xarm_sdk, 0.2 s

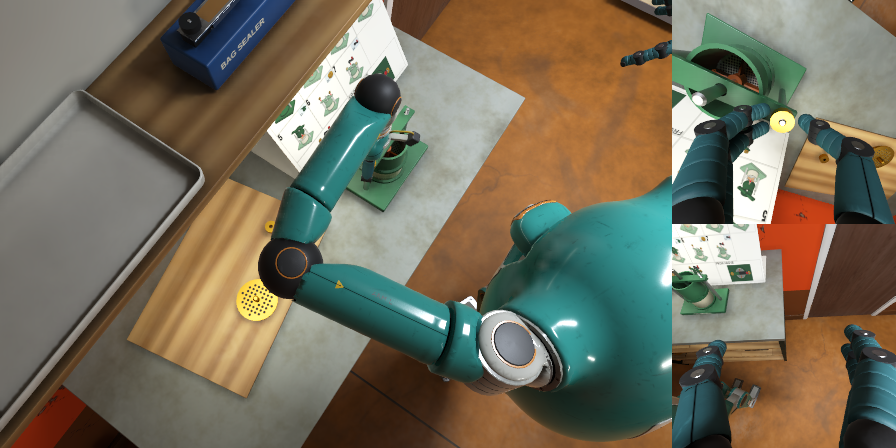R 320 -375 313, 66 25 -71, 35 -94 0, 126, tips 0 -75 146, 12 74 147, -12 74 147. L 461 146 158, -2 1 -100, -69 72 2, 31, tips 0 25 145, 12 -23 146, -12 -24 146. Base. Camera 159 435 1048, 25 -17 -95, -58 -81 -1
right.set_servo_cartesian([319.5, -374.8, 312.5, -179.6, -45.1, 19.9])
right.set_gripper_position(850)
right.move_thumb(0.0, -74.9, 145.6)
right.move_index(11.5, 73.7, 146.7)
right.move_middle(-11.5, 73.7, 146.7)
left.set_servo_cartesian([460.6, 146.4, 158.3, 179.1, -0.4, -136.1])
left.set_gripper_position(210)
left.move_thumb(0.0, 24.6, 145.4)
left.move_index(11.5, -23.0, 146.2)
left.move_middle(-11.5, -24.0, 146.4)
base.move(0.0, 0.0, 0.0)

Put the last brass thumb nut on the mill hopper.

right.set_servo_cartesian([319.4, -375.0, 312.4, -179.6, -45.1, 19.9])
right.move_index(11.5, 73.6, 146.8)
right.move_middle(-11.5, 73.6, 146.8)
left.set_servo_cartesian([460.6, 146.4, 165.3, 179.1, -0.4, -136.1])
left.set_gripper_position(223)
left.move_thumb(0.0, 25.6, 145.6)
left.move_index(11.5, -23.8, 146.3)
left.move_middle(-11.5, -24.9, 146.6)
base.move(0.0, 0.1, 0.0)
